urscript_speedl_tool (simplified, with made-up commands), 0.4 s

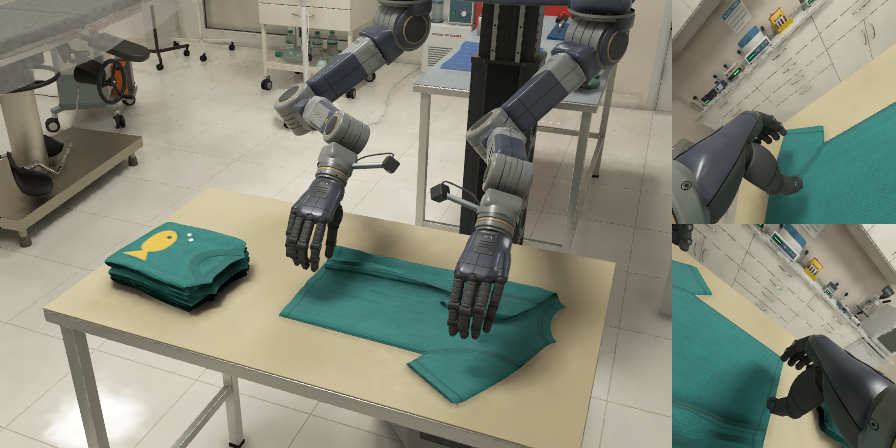R -36 662 1122, -9 98 -19, -39 -21 -89, 60, tips 15 9 124, 21 84 125, 4 84 125, -12 85 121, -28 87 110. L 191 659 928, -10 98 -20, 39 22 89, 69, tips 15 -5 124, 21 -89 126, 4 -89 126, -13 -89 122, -28 -91 109. Base. Camera 729, -1 47 88, 100 1 0

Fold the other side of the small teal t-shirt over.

right: speedl(in_tool([0.000, 0.001, 0.002, 0.00, 0.00, 0.00]), a=5)
right: rq_move(95)
right: set_thumb([0.000, 0.000, 0.000])
right: set_index([0.000, 0.000, 0.000])
right: set_middle([0.000, 0.000, 0.000])
right: set_ring([0.000, 0.000, 0.000])
right: set_little([0.000, 0.000, 0.000])
left: speedl(in_tool([0.000, -0.001, 0.002, 0.00, 0.00, 0.00]), a=5)
left: rq_move(70)
left: set_thumb([0.000, 0.000, 0.000])
left: set_index([0.000, 0.000, 0.000])
left: set_middle([0.000, 0.000, 0.000])
left: set_ring([0.000, 0.000, 0.000])
left: set_little([0.000, 0.000, 0.000])
set_base([0.119, -0.003, -0.005])
